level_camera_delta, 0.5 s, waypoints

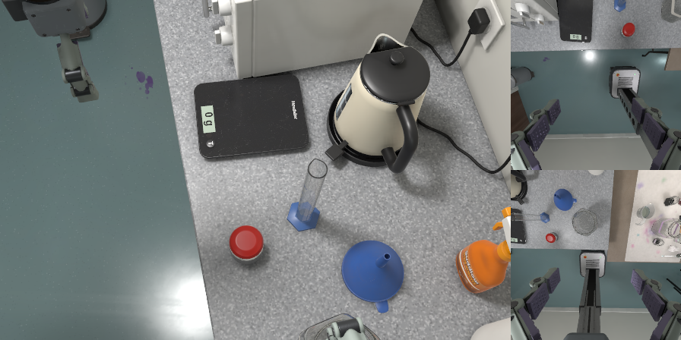R 93 544 -17, 0 100 0, 21 0 -98, 106. L -203 603 383, 0 100 0, 21 0 -98, 106. Camera 1060, 1 93 36, 100 -1 0

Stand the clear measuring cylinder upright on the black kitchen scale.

R500558500500500500500 L500561499
